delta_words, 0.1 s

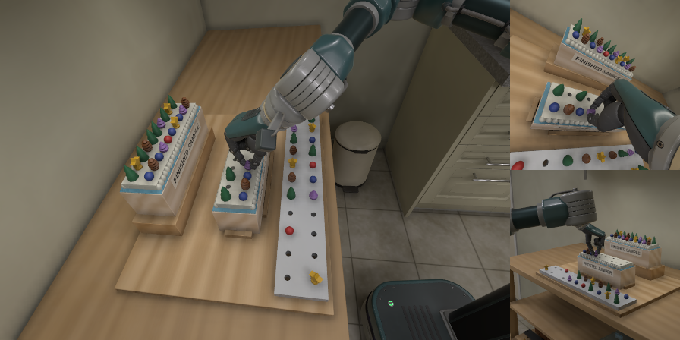R -54 386 362, -6 100 2, -89 -6 46, 2, tips 15 34 124, 16 57 126, 6 45 63, -10 43 56, -22 42 51. Camera 518, -7 75 66, 100 10 0

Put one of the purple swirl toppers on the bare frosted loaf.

R down 3 near 1 tipaway 0 close 2t501512496i502489496m500500500r500500500l500500500
